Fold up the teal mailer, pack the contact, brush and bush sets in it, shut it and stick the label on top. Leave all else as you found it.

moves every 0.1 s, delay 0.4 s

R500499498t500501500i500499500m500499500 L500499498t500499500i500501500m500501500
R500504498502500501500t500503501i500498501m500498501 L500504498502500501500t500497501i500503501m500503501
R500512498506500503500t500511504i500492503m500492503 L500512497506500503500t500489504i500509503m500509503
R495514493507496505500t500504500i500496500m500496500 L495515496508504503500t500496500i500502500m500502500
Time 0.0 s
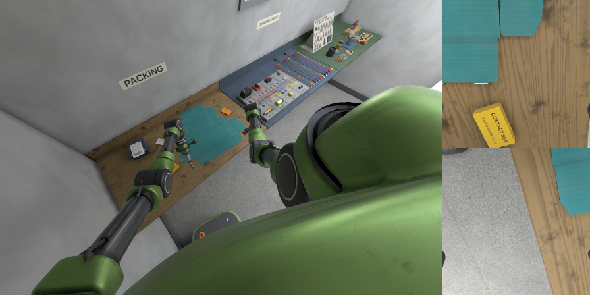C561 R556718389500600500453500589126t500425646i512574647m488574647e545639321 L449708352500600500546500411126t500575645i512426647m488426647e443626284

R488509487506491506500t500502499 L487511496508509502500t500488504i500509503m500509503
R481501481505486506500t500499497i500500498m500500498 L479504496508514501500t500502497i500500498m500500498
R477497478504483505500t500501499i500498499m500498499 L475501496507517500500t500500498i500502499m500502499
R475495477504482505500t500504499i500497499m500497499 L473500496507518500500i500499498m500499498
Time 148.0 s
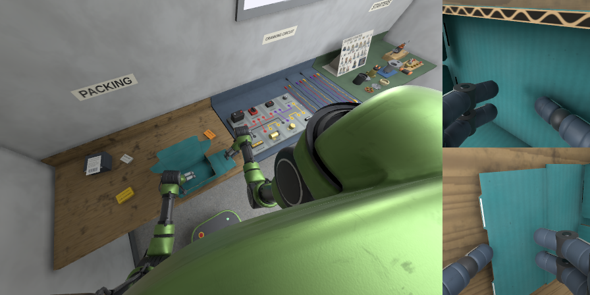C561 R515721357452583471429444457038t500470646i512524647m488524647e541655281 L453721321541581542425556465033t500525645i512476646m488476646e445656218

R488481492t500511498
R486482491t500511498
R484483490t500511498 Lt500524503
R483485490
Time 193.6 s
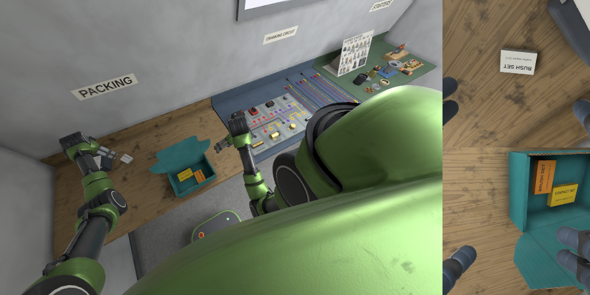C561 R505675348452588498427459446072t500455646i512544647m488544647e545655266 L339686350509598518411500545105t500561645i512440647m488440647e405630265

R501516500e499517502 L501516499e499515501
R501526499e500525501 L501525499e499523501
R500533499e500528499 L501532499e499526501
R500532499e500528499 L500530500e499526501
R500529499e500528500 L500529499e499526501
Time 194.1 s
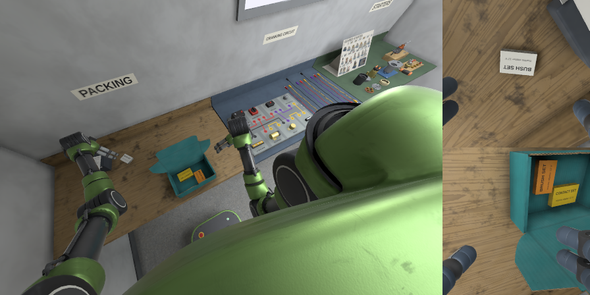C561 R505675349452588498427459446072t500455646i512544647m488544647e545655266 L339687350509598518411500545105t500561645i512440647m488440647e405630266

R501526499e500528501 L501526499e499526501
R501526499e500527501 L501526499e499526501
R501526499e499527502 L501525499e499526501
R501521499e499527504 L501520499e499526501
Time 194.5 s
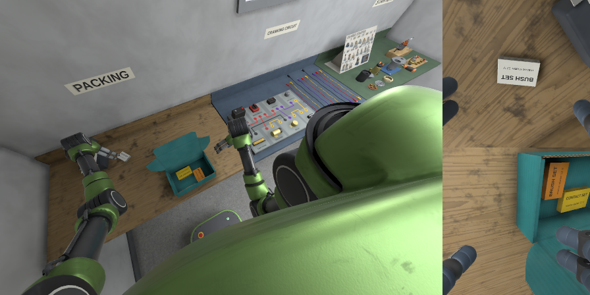C561 R505676348452588498427459446072t500455646i512544647m488544647e545654265 L339688350509598518411500545105t500561645i512440647m488440647e405629265

R501513499e498521504 L501513499e499519501
hold
hold
L501499499
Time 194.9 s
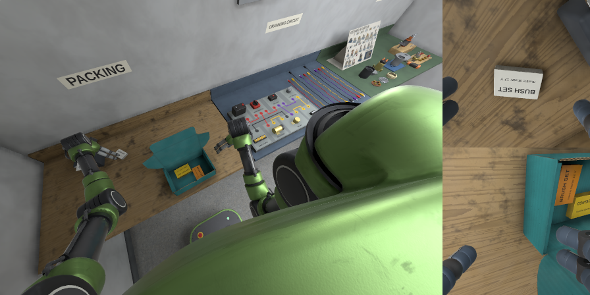C561 R505676348452588498427459446072t500455646i512544647m488544647e545654265 L339688350509598518411500545105t500561645i512440647m488440647e405629266

hold
hold
hold
L504506507499500500500t500499500
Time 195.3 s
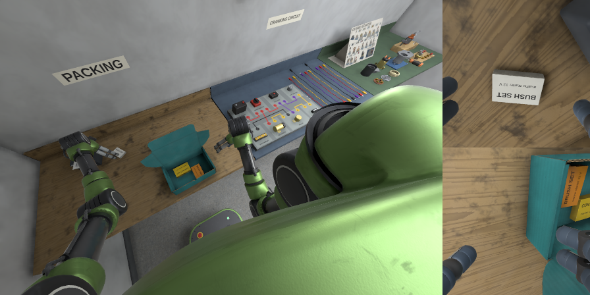C561 R505674348452588498427459446072t500455646i512544647m488544647e545655266 L339686350509598518411500545105t500561645i512440647m488440647e405630265

L507512515498500501500t500495501i500503501m500503501
L509518520497501502500t500495500i500504500m500504500
L509520520496501502500t500495500
L507522515t500497499i500503499
L505524509t500496500i500503500m500503500
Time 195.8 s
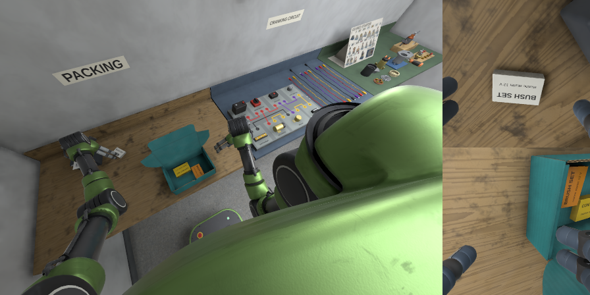C561 R505674348452588498427459446072t500455646i512544647m488544647e545655266 L339687351509598518411500545105t500561645i512440647m488440647e405630266

L503527503t500496500i500504500m500504500
L502526500i500505500
L501519499m500504500
Li500499500m500499500
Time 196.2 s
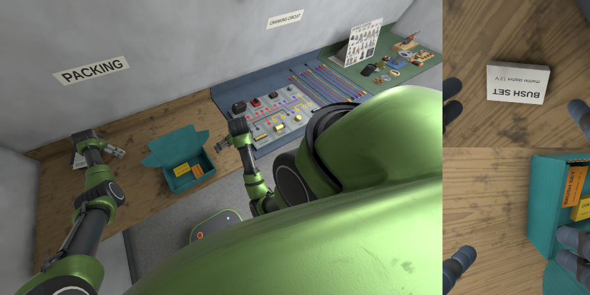C561 R505675348452588498427459446072t500455646i512544647m488544647e544655266 L341693357508599514411501546095t500556646i512444647m488444647e404624272

Lt500495500i500502500m500502500
Lt500491500i500506500m500505500
Lt500488500i500508500m500508500
Lt500489499i500511500m500509500
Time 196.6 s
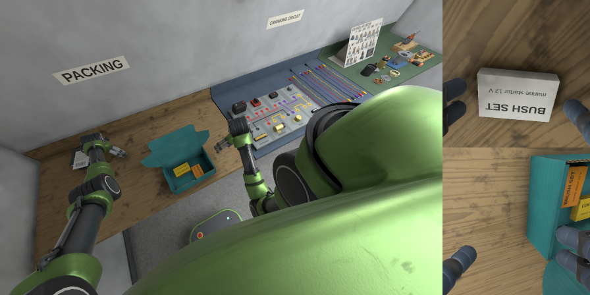C561 R505674348452588498427459446072t500455646i512544647m488544647e545655266 L342702358508599514411501546087t500552646i512448647m488447647e402620276

Lt500504500i500503501m500502500
Li500502500
Lt500509500
Lt500503500i500501500
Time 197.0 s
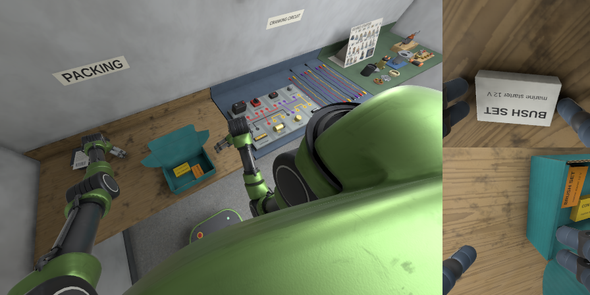C561 R505674348452588498427459446072t500455646i512544647m488544647e544656266 L342702358508599514411501546077t500544646i512450646m488451647e401619277

hold
Lt500497500i500504500m500502499
Lt500496500
Lt500492500i500507501m500505500
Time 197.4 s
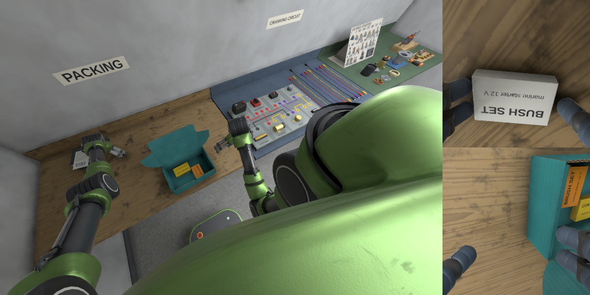C561 R505675348452588498427459446072t500455646i512544647m488544647e544655266 L342702358508599514411501546077t500547646i512453646m488454647e402619277

Lt500488499i500511500m500509500
Lt500491499i500510500m500507500
Lt500491499i500512500m500509500
Li500509500m500509499
Lt500490499i500512499m500512499
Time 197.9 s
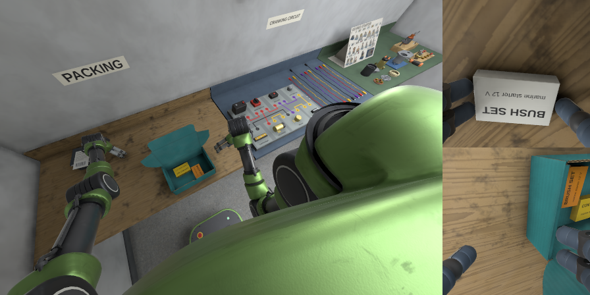C561 R505674348452588498427459446072t500455646i512544647m488544647e544655266 L342702358508599514411501546071t500543645i512454646m488457646e401619277

hold
Lt500489499
hold
hold
R500498499 L501498498
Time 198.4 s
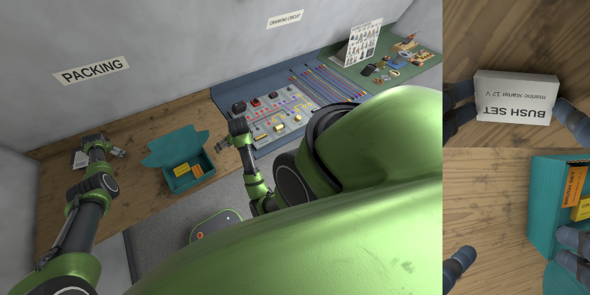C561 R505675348452588498427459446072t500455646i512544647m488544647e544655266 L342702358508599514411501546065t500540645i512458646m488458647e401619277

R500492499e500492501 L501492498e500493500
R500483500e500483501 L501483498e500483500
R501474499e499475502 L500472499e500474501
R501467499e499472504 L501465499e501474499
R501467499e499472504 L501465498e501474499
R501468499e499472504 L501467499e501473500
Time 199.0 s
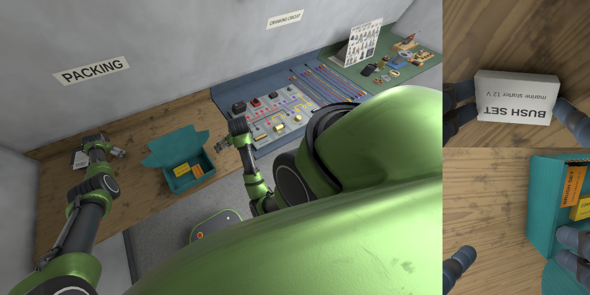C561 R505674348452588498427459446072t500455646i512544647m488544647e545656266 L342703358508599514411501546065t500540645i512459646m488459647e402620276

R501471499e499473502 L501471498e500471501
R501473499e499473501 L501472499e499470502
R500474500e500473501 L501473499e499470502
R500478499e500473499 L501477499e498467504
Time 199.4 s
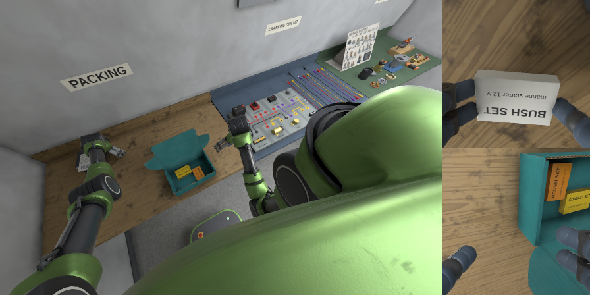C561 R505673348452588498427459446072t500455646i512544647m488544647e544657267 L342701358508599514411500546065t500540645i512459646m488459647e402622275

R501485499e501479498 L501484498e497472505
R501493499 L501492498
hold
L501498499
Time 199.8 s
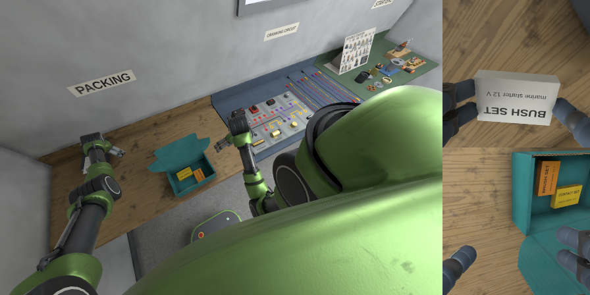C561 R505673348452588498427459446072t500455646i512544647m488544647e544657267 L342701358508599514411500546065t500540645i512459646m488459647e403622275

hold
hold
hold
L510497489501497500500
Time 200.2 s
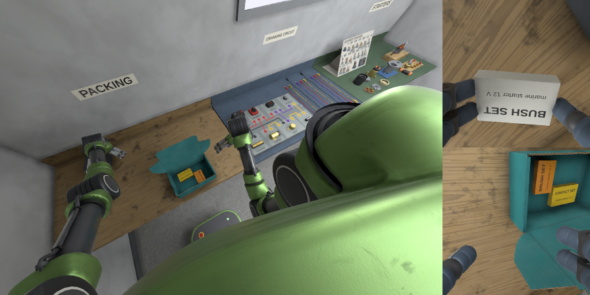C561 R505675348452588498427459446072t500455646i512544647m488544647e545655266 L342703358508599514411501546065t500540645i512459646m488459647e402619276

L518497479502494500500
L526497470503492499500
L531496463504490499500
L538495456504488498500
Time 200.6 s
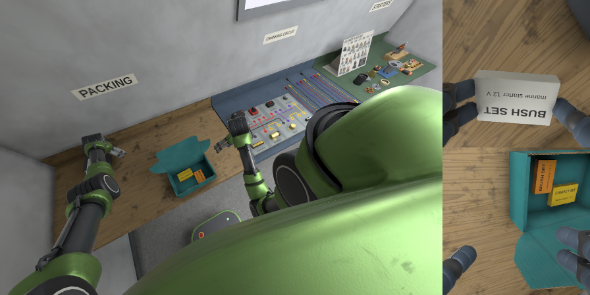C561 R505675348452588498427459446072t500455646i512544647m488544647e545655266 L342703358508599514411501546065t500540645i512459646m488459647e402619276

L543495450505487498500
L546494447505486498500
L546495446505485498500
L547495446505485497500
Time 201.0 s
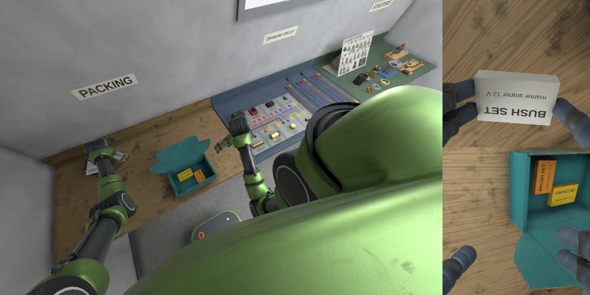C561 R505675348452588498427459446072t500455646i512544647m488544647e545655266 L349702349507598518407500538065t500540645i512459646m488459647e411634265

L546495446505485497500
L546495446505485497500
L546495446505485498500
L547495446505485498500
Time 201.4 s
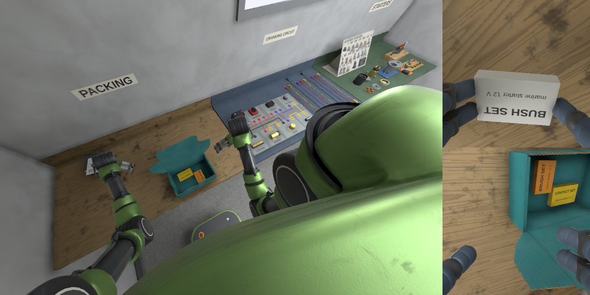C561 R505675349452588498427459446072t500455646i512544647m488544647e544655266 L364701332506597525402500522065t500540645i512459646m488459647e426649246

L547496447505485498500
L546496447505485498500
L547496453505486497500
L548496462505486497500
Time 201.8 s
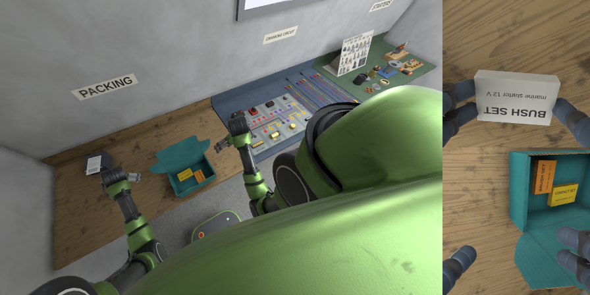C561 R505675349452588498427459446072t500455646i512544647m488544647e544656267 L378699315503595531400502505065t500540645i512459646m488459647e439655227

L551496481505486497500
L554497502505485498500
L557498520505485498500
L558499531505485498500
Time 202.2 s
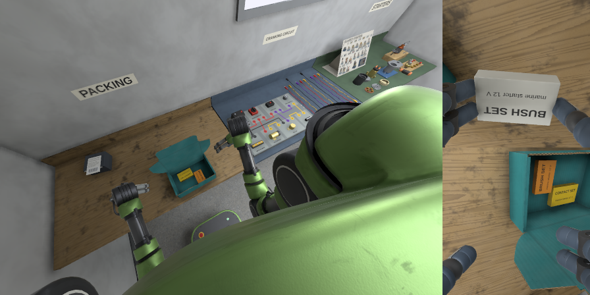C561 R505675349452588498427459446072t500455646i512544647m488544647e544656267 L393698298500593537401504489065t500540645i512459646m488459647e452655207

L559499535505485497500
L560499537505485497500
L558501537504486497500
L556505538500488497500
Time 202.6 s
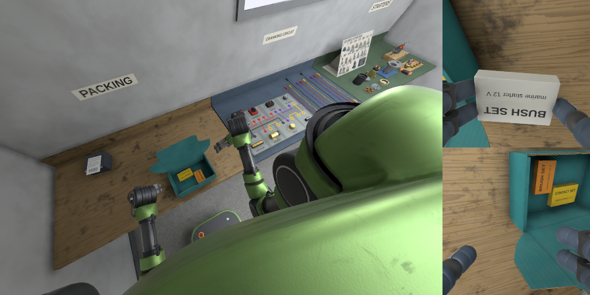C561 R505675349452588498427459446072t500455646i512544647m488544647e544656267 L411697299495591542404508472065t500540645i512459646m488459647e452653197

L549515541492491497500
L541525544482495496500
L530536540476498496500
L521542532474500496500
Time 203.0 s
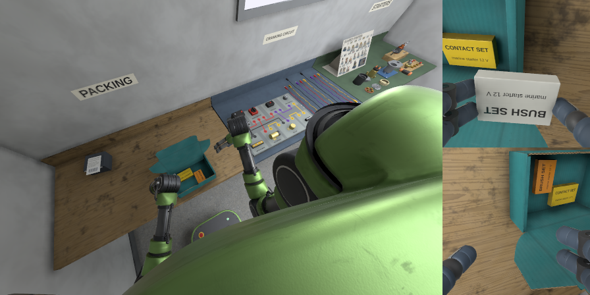C561 R505675349452588498427459446072t500455646i512544647m488544647e544656267 L430697311490588545410512457065t500540645i512459646m488459647e445655205

L512542520480500497500
L505537510488500498500
L501527502
L500515499
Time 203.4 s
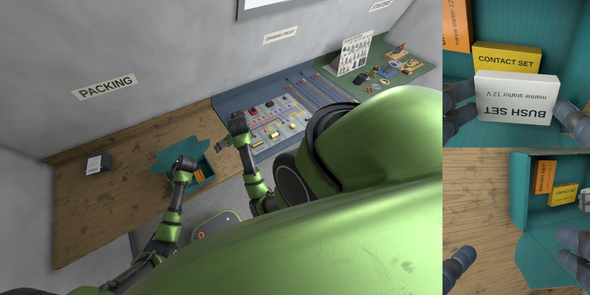C561 R505675349452588498427459446072t500455646i512544647m488544647e544656267 L442706324490596527414505450065t500540645i512459646m488459647e448655229

hold
hold
hold
hold
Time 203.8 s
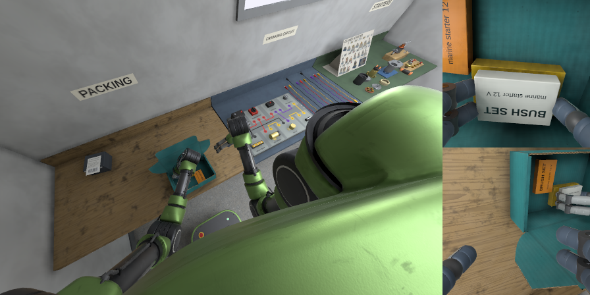C561 R505675348452588498427459446072t500455646i512544647m488544647e544655266 L445718327492599513414500449065t500540645i512459646m488459647e450651243

hold
hold
L499499498
hold
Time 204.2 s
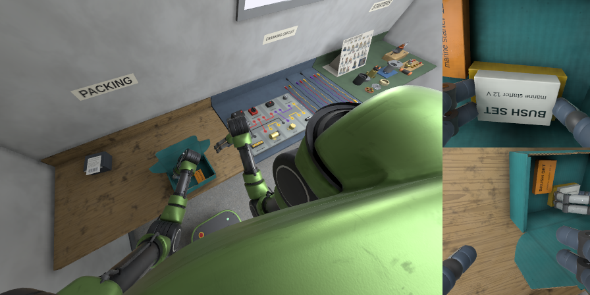C561 R505675349452588498427459446072t500455646i512544647m488544647e544656266 L445719327492599513414500450065t500540645i512459646m488459647e450651244

L499499498
hold
hold
R493504499494501507500t500498500i500502500m500502500 Lt500492499i500506500m500507499
R485509499487502514500t500496500i500504500m500504500 L500499499t500498500i500502500m500502500
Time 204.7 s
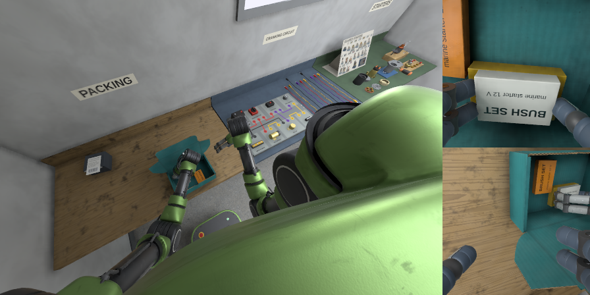C561 R505675349452588498427459446072t500455646i512544647m488544647e544656266 L444719327492599513414500450065t500540645i512459646m488459647e450651244

R479513500481503520500i500504500 L500498499t500501500i500499500m500499500
R477515500479504523500t500496500i500504500m500504500
R477515500479504523500t500497500i500503500m500503500 Lt500501500i500498500m500498500
R477515499479504523500t500496500i500505500m500504500 L500496499501500500500t500503500i500497500m500497500
R476515499479504523500 L501481496507500500500t500508500i500493500m500493500
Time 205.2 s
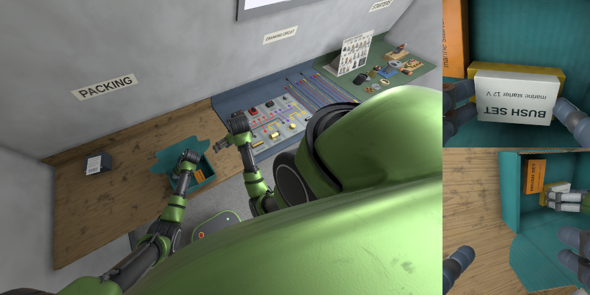C561 R502676349445583492430448450077t500452646i512546647m488546647e543656268 L444719327492599513414500450066t500541645i512458646m488458647e450651244

R476516499479504524500t500496500i500505500m500505500 L502465494514500501500i500495500m500495500
R474517499479504524500i500503500 L504455488520500501500t500505500i500497500m500497500
R472517500480504522500 L507455484523500501500t500501500
R465519503485503516500 L510461478523500501500
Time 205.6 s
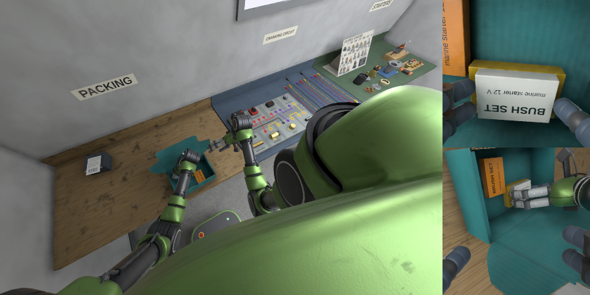C561 R494681348425562477446422469085t500449646i512550647m488550647e542655273 L444718327492599514414500450071t500544645i512455646m488456647e450651243

R461520506491502510500 L512467477523498501500t500501500m500499500
R468515505496501504500 L511471481522492497500
L509474488522485492500i500499500
L507475494521481488500m500499500
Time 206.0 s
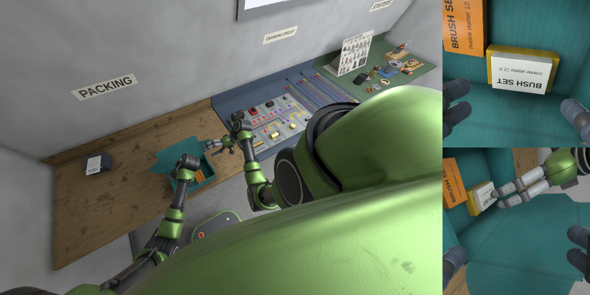C561 R485686349411533469468406491091t500446646i512554647m488554647e542655278 L446705324491593534414510451081t500549645i512452646m488452647e449654231

L507475496520478486500t500501500i500498500m500498500
L508475498520478486500
L509475499520478485500t500502500i500498500m500498500
R500500499 L509476501520478485500
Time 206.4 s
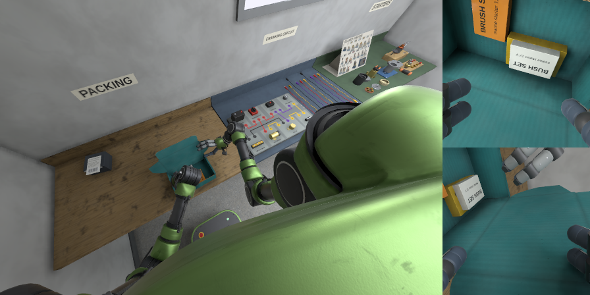C561 R475691351409526468474404497092t500445646i512554647m488554647e540654283 L450695319490583556420527447082t500550645i512451646m488451647e446656216

L509476502520478485500t500502500i500498500m500498500
L510475504520477486500i500499500
L511475505520477486500i500498500
L511474506520478486500t500501500i500499500
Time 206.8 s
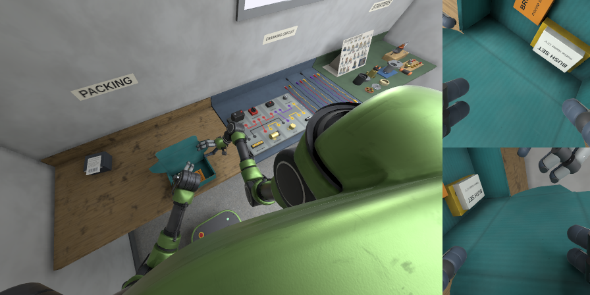C561 R475691351409526468474404497092t500445646i512554647m488554647e540654283 L452687319487570570441551438085t500551645i512450646m488450647e444655211

L512474507521478485500t500502500i500498500m500498500
L512473509521478485500
L512473510521478485500t500502500i500498500
L512472512520478486500
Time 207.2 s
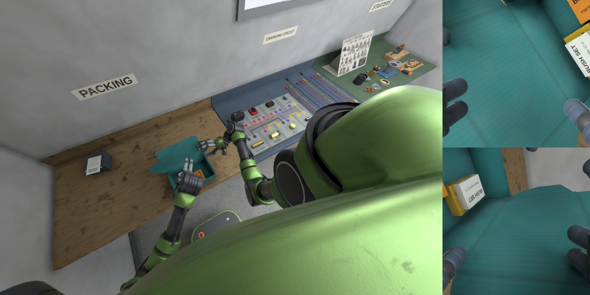C561 R475691351409526468473404497092t500445646i512554647m488554647e540654283 L455679321478556580467573440088t500553645i512448646m488448647e443655209

L510472515519478486500m500499500
L503476522516482488500
L493483531513486491500
L481492542
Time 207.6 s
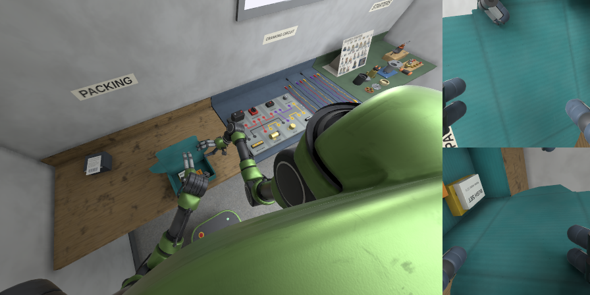C561 R475691351409526469473404497092t500445646i512554647m488554647e540654283 L459670325465542584494589454091t500554645i512447647m488447647e443655211

L474498547
L478501536
L487501520
hold
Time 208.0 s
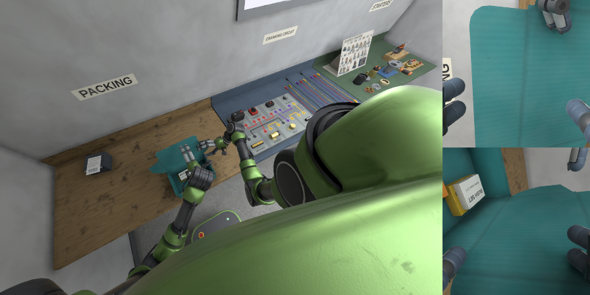C561 R475691351409526469473404497092t500445646i512554647m488554647e540654283 L459662333453532582514595471092t500555645i512446647m488446647e446656217

hold
hold
hold
hold
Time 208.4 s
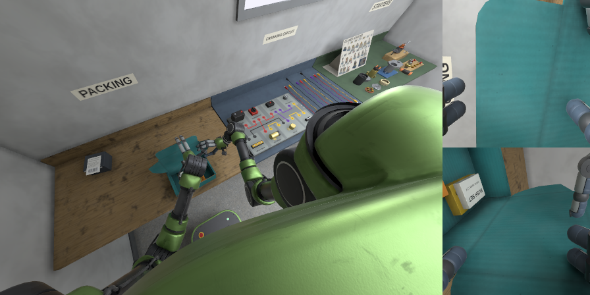C561 R475691351409526469473404497092t500445646i512554647m488554647e540654283 L453663344452531582515595473092t500555645i512446647m488446647e449655225

hold
R499498499
hold
hold
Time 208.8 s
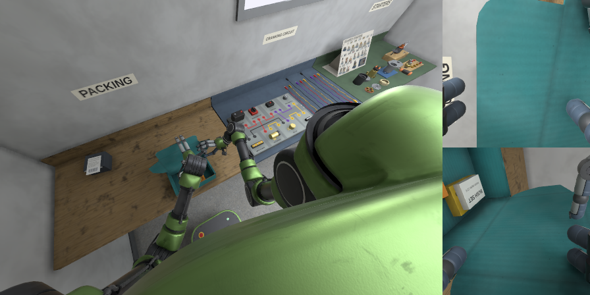C561 R475691351409526469473404496092t500445646i512554647m488554647e540654283 L453663344452531582515595473092t500555645i512446647m488446647e449655226

L500500498
hold
hold
R499507499 L498509500
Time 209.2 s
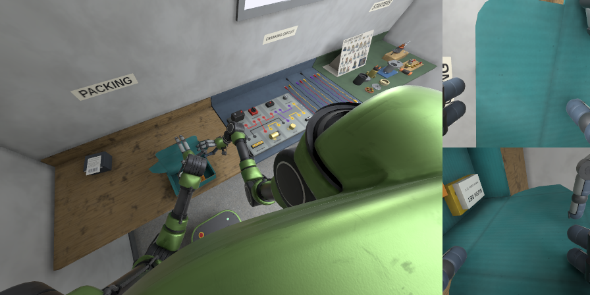C561 R475691351409526469473404496092t500445646i512554647m488554647e540654283 L453663344452531582515595473092t500555645i512446647m488446647e449655226

R500513499 L498518500
R500517499 L501521494500500499500
R500515499 L506516487500499498500
L511509481498500497500
L513505478496500497500
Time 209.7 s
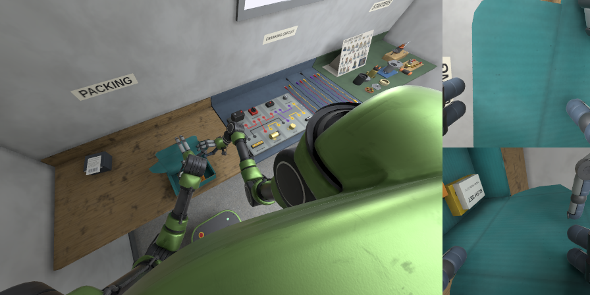C561 R475692351409526468473404497092t500445646i512554647m488554647e540654283 L452664344452531582515595473092t500555645i512446647m488446647e449655225

Rt500493499 L513505477494500497500
R499503499t500491499m500498500 L512506478493500496500i500503501m500504500
Rt500490499m500497500 L512509479493500496500i500504501
Rt500488499 L512511479493500496500i500505501m500505500
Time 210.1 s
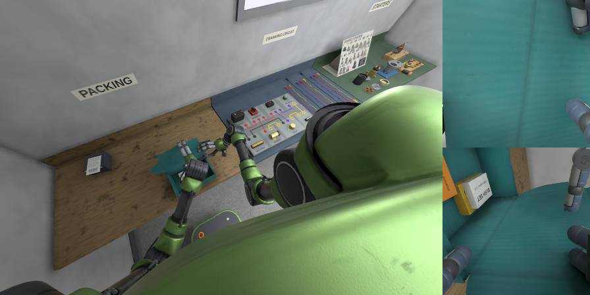C561 R475696351409526468474404496087t500451646i512554647m488556647e540654284 L454669341452533582517594472095t500555645i512443646m488443646e448655223

Rt500487498m500496500 L511514481493500496500i500506501m500506501
Rt500485498 L510515483492500496500
Rt500484498m500496500 L508517485492500495500i500507501m500507501
Rt500483497m500496500 L507517487492500495500
